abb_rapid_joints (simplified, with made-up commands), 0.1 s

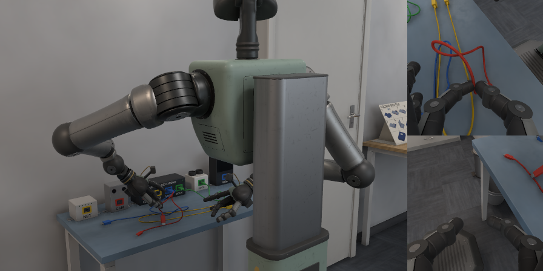R joints -33 24 0 128 -66 -18 103, 266 -59 856, 21 79 -57, 97 -26 0, 30, tips 0 -25 145, 23 103 129, 0 23 147, -23 102 129. L joints 64 36 -87 83 -57 21 99, 489 49 860, -23 -65 -73, -85 50 -18, 0, tips 0 8 146, 23 -78 145, 0 -7 148, -23 -80 145. Torso joints 798. Base. Camera -818 795 1423, 79 -58 -20, -59 -80 -1
T_ROB_R: MoveAbsJ [-32.5,24.5,-0.3,127.9,-66.4,-17.9,102.7], v10, fine, tool0;
T_ROB_R: g_MoveTo 30.1;
T_ROB_R: Set_thumb [0.0,-24.9,144.9];
T_ROB_R: Set_index [23.0,102.7,129.0];
T_ROB_R: Set_middle [0.0,22.9,146.5];
T_ROB_R: Set_ring [-23.0,102.5,128.9];
T_ROB_L: MoveAbsJ [64.0,36.1,-87.3,82.5,-56.8,21.1,99.1], v10, fine, tool0;
T_ROB_L: g_MoveTo 0.0;
T_ROB_L: Set_thumb [0.0,8.3,145.8];
T_ROB_L: Set_index [23.0,-78.0,144.8];
T_ROB_L: Set_middle [0.0,-7.1,147.9];
T_ROB_L: Set_ring [-23.0,-80.3,144.6];
Set_torso [798.4];
Set_base [0.0,0.0,0.0];

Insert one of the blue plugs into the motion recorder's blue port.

T_ROB_R: g_MoveTo 30.3;
T_ROB_R: Set_thumb [0.0,-25.0,144.9];
T_ROB_R: Set_index [23.0,102.3,129.6];
T_ROB_R: Set_middle [0.0,23.2,146.4];
T_ROB_R: Set_ring [-23.0,102.5,128.8];
T_ROB_L: MoveAbsJ [65.7,36.4,-88.9,80.7,-58.7,21.4,95.5], v150, fine, tool0;
T_ROB_L: Set_thumb [0.0,-3.0,140.9];
T_ROB_L: Set_index [23.0,-77.6,144.9];
T_ROB_L: Set_middle [0.0,10.0,140.0];
Set_base [0.1,0.0,0.0];
